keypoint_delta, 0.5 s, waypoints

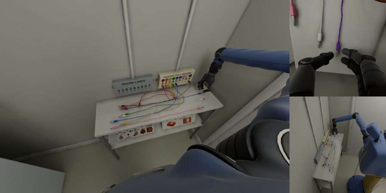R 561 731 741, 0 100 0, -31 0 95, 22, tips 0 -23 176, 15 21 178, -15 21 178. Base. Head -22 48. Camera 792, 0 75 67, 100 1 0

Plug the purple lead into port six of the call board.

R491512497496500505502500493t500504499i500496499m500496499 B500500500
